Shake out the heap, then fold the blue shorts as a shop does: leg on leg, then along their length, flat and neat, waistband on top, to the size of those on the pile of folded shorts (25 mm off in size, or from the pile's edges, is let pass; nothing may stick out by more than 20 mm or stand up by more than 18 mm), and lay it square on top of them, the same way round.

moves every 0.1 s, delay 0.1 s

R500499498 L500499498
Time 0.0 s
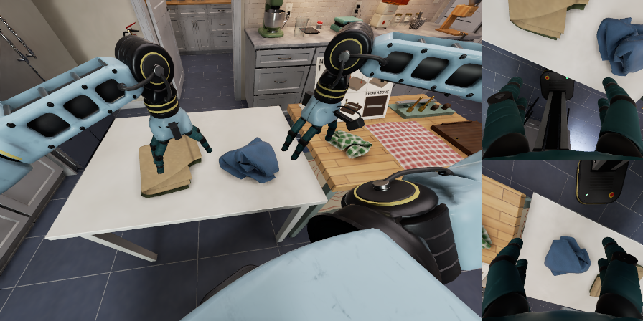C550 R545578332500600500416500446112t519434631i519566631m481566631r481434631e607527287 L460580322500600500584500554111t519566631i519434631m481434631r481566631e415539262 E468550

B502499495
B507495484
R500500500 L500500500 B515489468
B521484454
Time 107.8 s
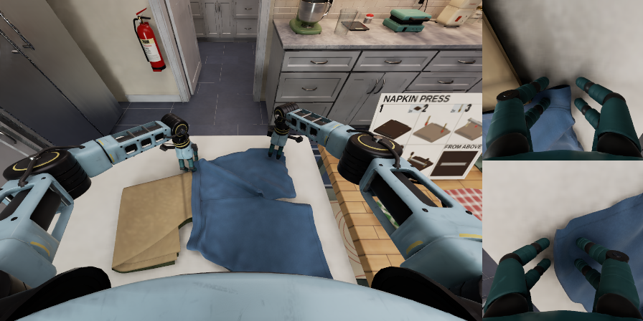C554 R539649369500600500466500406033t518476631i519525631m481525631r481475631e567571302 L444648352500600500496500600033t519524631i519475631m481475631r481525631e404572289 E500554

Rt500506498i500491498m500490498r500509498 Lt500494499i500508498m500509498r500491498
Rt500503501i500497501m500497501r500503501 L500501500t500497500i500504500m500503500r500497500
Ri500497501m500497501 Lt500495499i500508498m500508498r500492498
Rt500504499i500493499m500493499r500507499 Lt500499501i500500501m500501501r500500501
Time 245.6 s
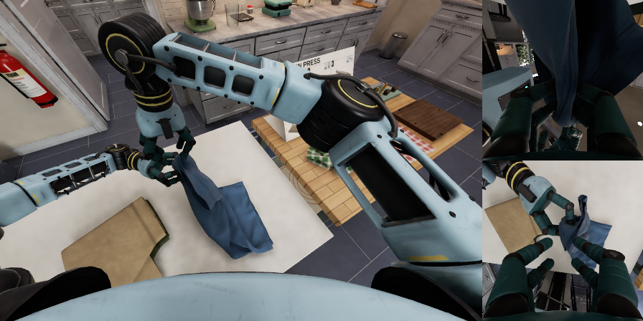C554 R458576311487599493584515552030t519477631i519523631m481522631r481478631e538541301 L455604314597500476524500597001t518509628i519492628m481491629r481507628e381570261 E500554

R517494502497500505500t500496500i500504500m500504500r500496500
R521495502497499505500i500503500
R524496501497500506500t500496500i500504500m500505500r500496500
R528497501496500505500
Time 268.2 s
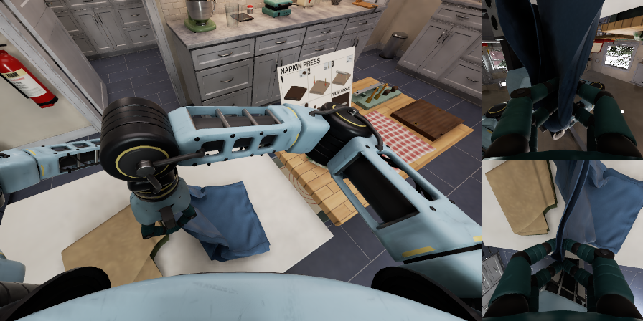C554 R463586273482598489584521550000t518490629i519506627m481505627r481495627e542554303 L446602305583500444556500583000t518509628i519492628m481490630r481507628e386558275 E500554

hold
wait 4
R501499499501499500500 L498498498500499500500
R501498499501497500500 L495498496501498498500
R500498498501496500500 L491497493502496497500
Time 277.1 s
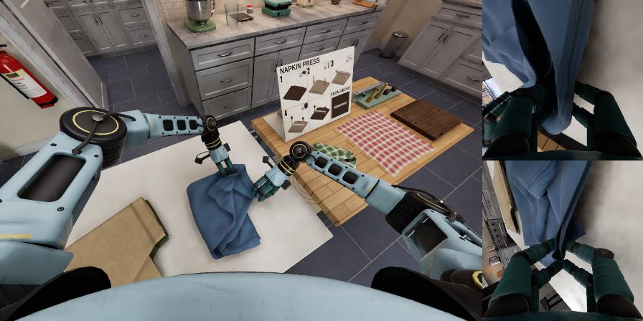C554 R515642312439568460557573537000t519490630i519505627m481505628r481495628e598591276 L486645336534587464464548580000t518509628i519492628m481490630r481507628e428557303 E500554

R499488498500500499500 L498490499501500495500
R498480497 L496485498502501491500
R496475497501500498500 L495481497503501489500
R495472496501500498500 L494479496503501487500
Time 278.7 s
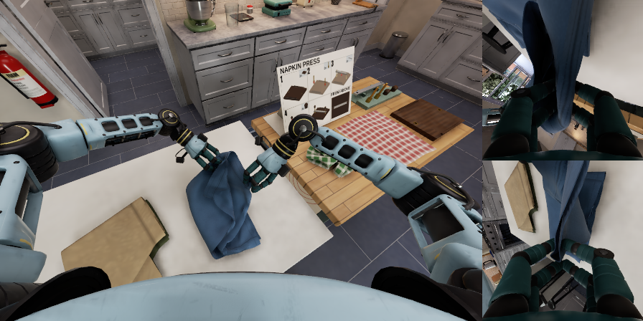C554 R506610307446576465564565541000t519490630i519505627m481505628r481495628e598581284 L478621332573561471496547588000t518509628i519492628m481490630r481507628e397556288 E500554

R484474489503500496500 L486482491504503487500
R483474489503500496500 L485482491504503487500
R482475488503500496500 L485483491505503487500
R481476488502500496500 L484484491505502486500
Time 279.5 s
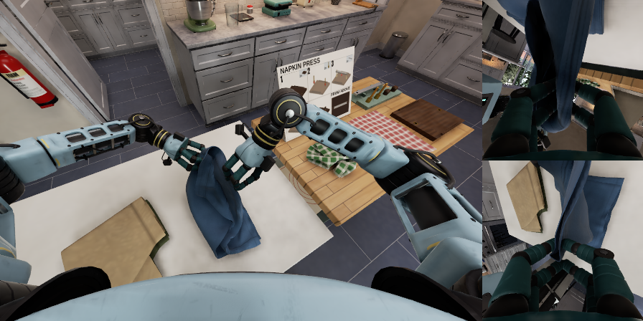C554 R494594300454584470571555545000t519490630i519505627m481505628r481495628e586574295 L468609326587540472514535593000t518509628i519492628m481490630r481506628e387559277 E500554

R479484487503500496500 L483490490506503487500
R478485486503500496500 L483491490506503487500
R478485486503500495500 L483491489506504488500
R477485485503500495500 L482491489506504488500
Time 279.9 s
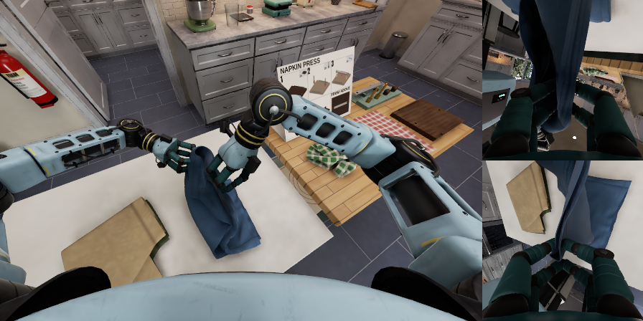C554 R486589296459587473574549547000t519490630i519506627m481505628r481495628e577569300 L462606323592528471522526594000t518509628i519492628m481490630r481506628e384561273 E500554

R476486485504500495500 L482492489506504488500
R475487484504500496500 L482493489505503488500
R474488484504500496500 L481493489505503488500
R473489483503500496500 L480493489506504487500
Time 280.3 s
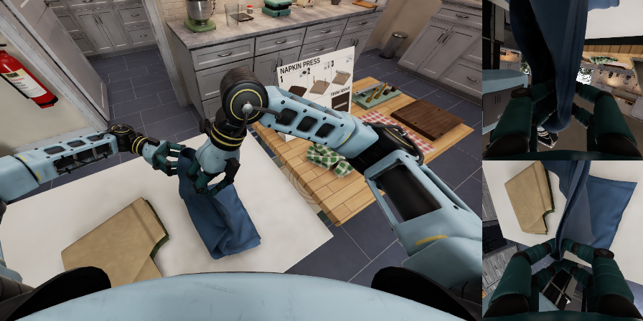C554 R477584291465591477576542549000t519490630i519506627m481505628r481495628e565563304 L456603319593517469529516594000t518508628i519492629m481490630r481506628e382562269 E500554

R473490483503500495500 L480494488506504487500e499501498
R473491483503500495500 L480495488506504488500e499503497
R473491483504500496500 L481496488506503488500e499503497
R476493484503500497500 L483497489505503490500
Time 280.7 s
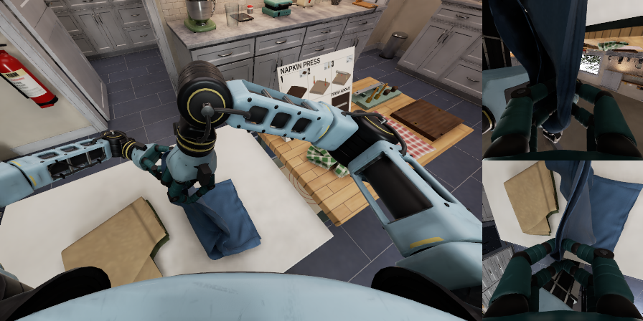C554 R468581285471594480579535550000t519490630i519506627m481505628r481495628e553557304 L449601315594505465535505594000t518508628i519492629m481490630r481506628e382563267 E500554

R480495487503500497500 L486498491504503492500
R488497491 L491498495502502495500
hold
L500499499
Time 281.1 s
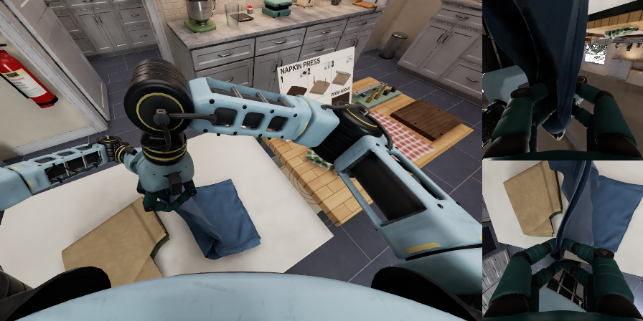C554 R461580282475595483580530551000t519490630i519506627m481505628r481495628e546554304 L444600312593498463537498593000t518508628i519492629m481490630r481506628e382564267 E500554

hold
hold
hold
hold
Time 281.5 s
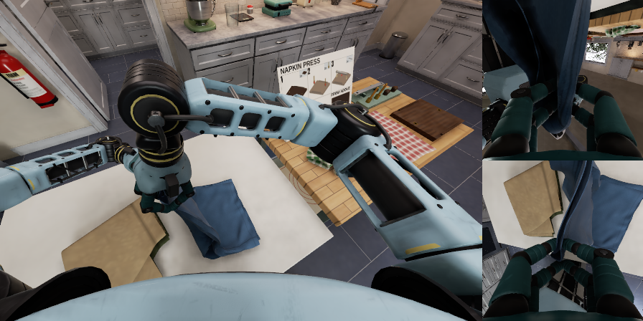C554 R461580282474595483580531551000t519490630i519506627m481505628r481495628e546554304 L444600312593498462538498593000t518508628i519492629m481490630r481506628e382564267 E500554

hold
hold
hold
R500497498 L500498500
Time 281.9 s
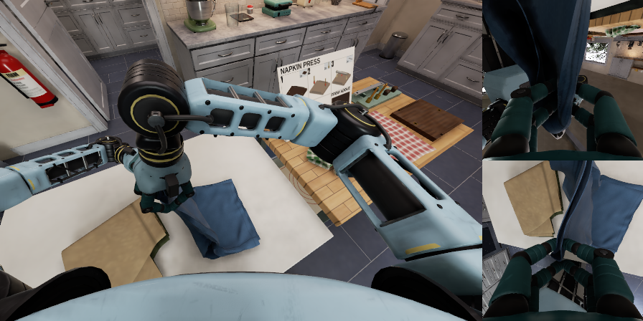C554 R461580282474595483580531551000t519490630i519506627m481505628r481495628e546554304 L444600312593498462538498593000t518508628i519492629m481490630r481506628e382564267 E500554

R498495498501501499500 L499496500501500500500
R495492497501502499500 L497494500
R493490497502503498500 L496492499501500499500
R493489497502503498500 L496492500
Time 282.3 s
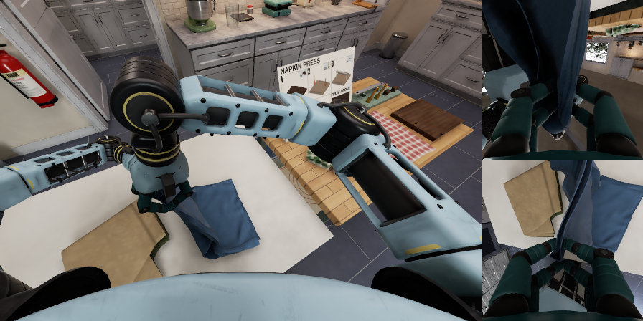C554 R460578281475596484581529550000t519490630i519506627m481505628r481495628e543552303 L443599312593498462538497593000t518508628i519492629m481490630r481506628e381563266 E500554

R493489496502503498500 L497492500501499499500
R494490497502503498500 L498493500
R495492497e494487498 L498494500501500499500
L499496500
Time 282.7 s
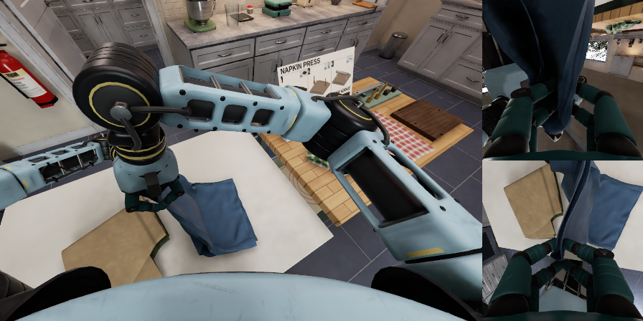C554 R457575281478597487584525548000t519490630i519506627m481505628r481495628e540548302 L442597312593497463537496593000t518508628i519492629m481490630r481506628e381563266 E500554

R500496498501501500500
hold
R501498498
hold
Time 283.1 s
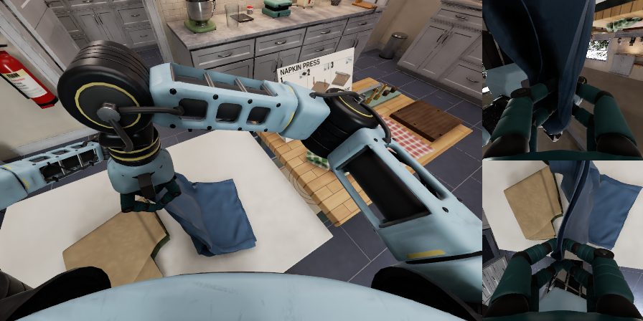C554 R457575281479597489585524547000t519490630i519506627m481505628r481495628e539547302 L442597312592496462538495592000t518508628i519492629m481490630r481506628e381563266 E500554

hold
R498499497500500500500 L498500499
R494500496500501499500 L496500498501500500500
R489501494501502498500e489489495 L494501497501501499500
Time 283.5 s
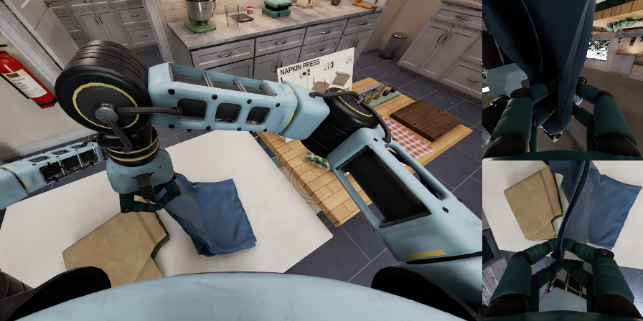C554 R456576280479597489585524546000t519490630i519506627m481505628r481495628e538547302 L442597312592496462538495592000t518508628i519492629m481490630r481506628e381563266 E500554

R487502492501503497500e486483493 L493502497
R486504492502504497500e484485492 L493503497502502498500
R487504492502504497500e484489492 L494504498502502498500
R489505493502504497500 L495504499502502498500
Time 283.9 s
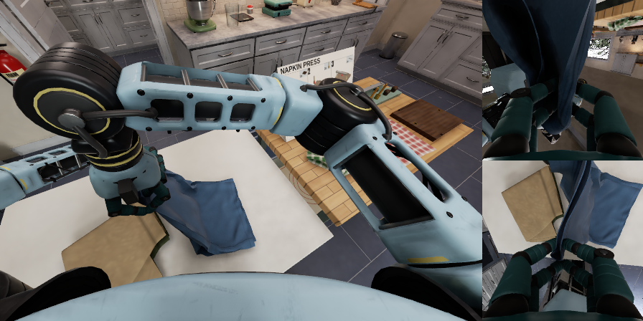C554 R451576279483598491588520543000t518490630i519506627m481505628r481495628e533541299 L439597311592495460539493592000t518508628i519492629m481490630r481506628e381563266 E500554

R491506494502504497500 L496505499501502498500
R493506495502504497500 L497505499501502498500
R494507495502504497500 L498505499502502499500
R496507496502504497500 L499505499502502499500
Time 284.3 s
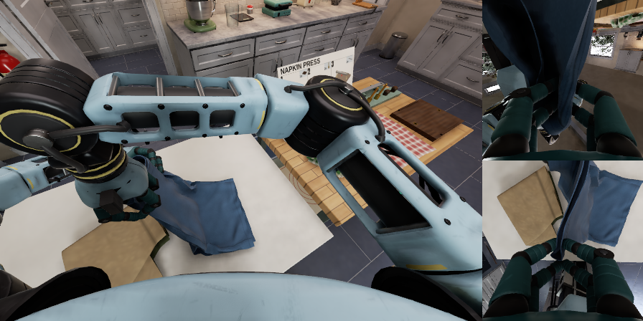C554 R448579277487599494591515539000t518490630i519506627m481505628r481495628e528540297 L437599311590493458542491591000t518508628i519492629m481490630r481506628e382565268 E500554

R498508497501504498500 L500506499
R500509498 L501506500500502501500
R502510498499501502500 L503507501499502503500
R504511499499500504500 L504507502498502504500
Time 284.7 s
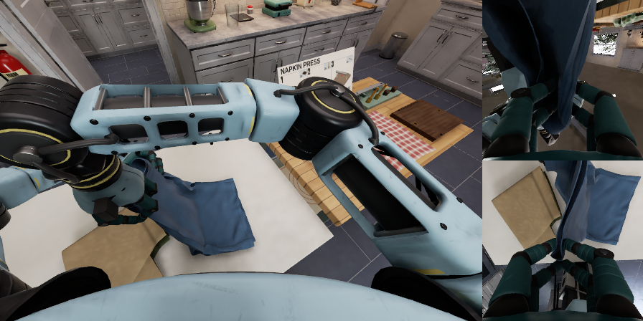C554 R447582277489599495593512536000t518490629i519506627m481505628r481495628e527540296 L437601311589493456544490589000t518508628i519492629m481490630r481506628e384566269 E500554

R506511500499500505500 L505507502498502505500
R507511500499500504500 L505507501498501505500
R506509500499500503500 L505505501499501504500
R504505499 L503503500
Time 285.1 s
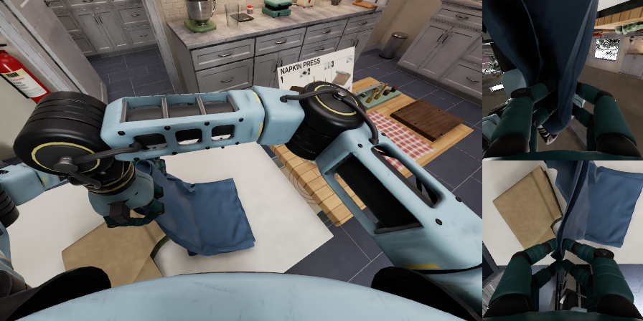C554 R448586277484599494592517535000t518490629i519506627m481505628r481495628e531543299 L438604312589497454546495589000t518508628i519492629m481490630r481506628e385567271 E500554

L502501500
hold
hold
hold
R507500504499499502500 L505499504499499501500
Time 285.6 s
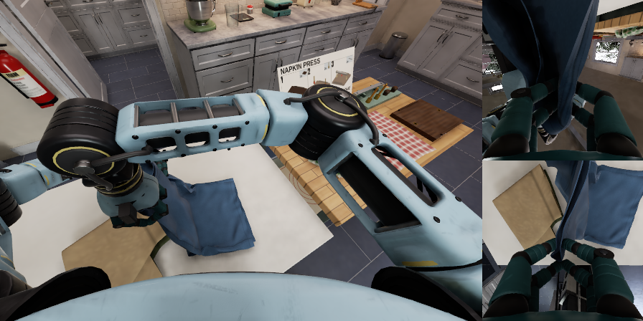C554 R449587277484598493592518535000t518490630i519506627m481505628r481495628e532544299 L439604312588498453547495588000t518508628i519492629m481490630r481506628e385567271 E500554

R514501509499499503500 L510500509498499503500
R522502516498499505500 L517500515498498505500
R527503519498499507500 L521500518497497506500
R530504520497498508500 L523501518497497506500
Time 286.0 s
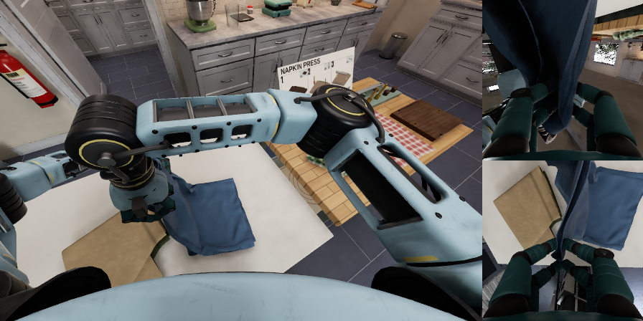C554 R454588281479597492591522536000t518490630i519506627m481505628r481495628e541546303 L442605316589500454546499589000t518508628i519492629m481490630r481506628e387567274 E500554

R530504518497498508500 L522501516497497507500
R528505516497498507500 L521501513497496508500
R527505513497499506500 L520501511497496510500
R526506510497500506500 L519502508497495511500
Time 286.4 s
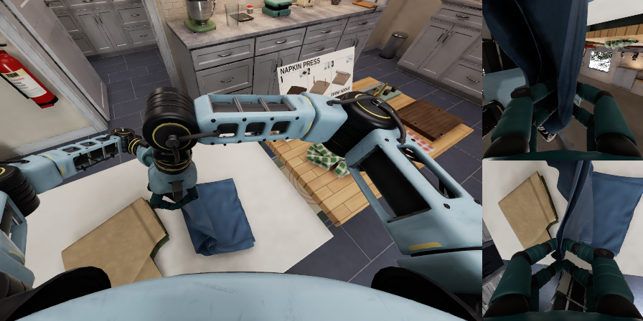C554 R463590288470595488587532537000t518490630i519506627m481505628r481495628e555552305 L449606321590506458542506591000t518508628i519492629m481490630r481506628e389567277 E500554

R526506509497500506500 L519503507498496511500
R525507508498500506500 L518503505498496512500
R525507507498500506500 L518503505498496512500e501491505
R524508506498500506500 L518504504497495512500e500490503
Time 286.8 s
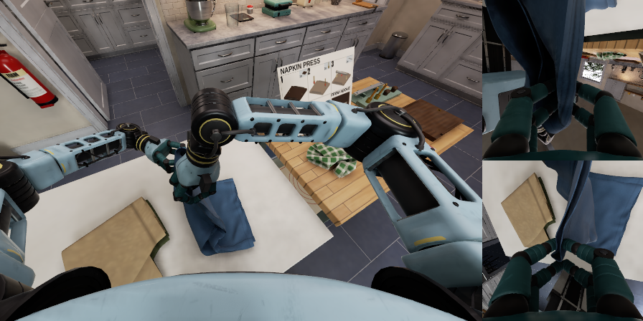C554 R471592291463592485584540536000t518490630i519506627m481505628r481495628e568557304 L456607324590517461537515592000t518508628i519492629m481490630r481506628e389565278 E500554

R524508505497500506500 L517505504497495512500
R523509505497500506500 L516505503497496512500
R522510505497500506500 L516505503498496512500
R522510505497499506500 L516506503497496512500
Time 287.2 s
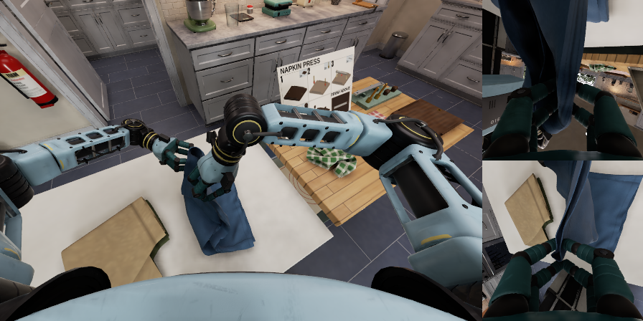C554 R479595294456588482581548534000t518490630i519506627m481505628r481495628e579562301 L462609326589528465529523593000t518508628i519492629m481490630r481506628e389562279 E500554

R522510505497499506500 L516507504497496512500
R522511505498500505500 L516507504498496512500
R521512506498500505500 L516507504498497512500
R521513505498500505500 L515508504498497512500
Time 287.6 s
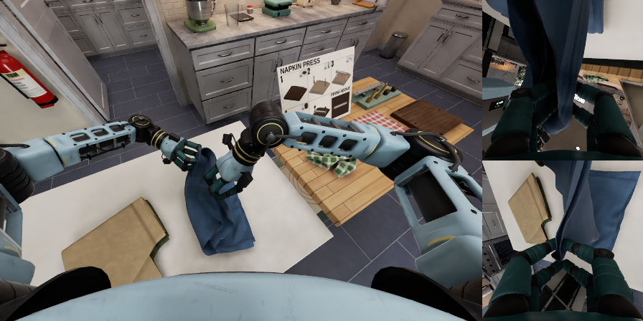C554 R486599296450584479577554533000t518490630i519506627m481505628r481495628e589566296 L467612328586540467522530593000t518508628i519492629m481490630r481506628e391560281 E500554

R520514505498500505500 L515508504498497512500
R520515505498500504500 L515509504498497512500
R519515505498500504500 L515510504498497512500
R519516505499500504500 L514511504498497513500
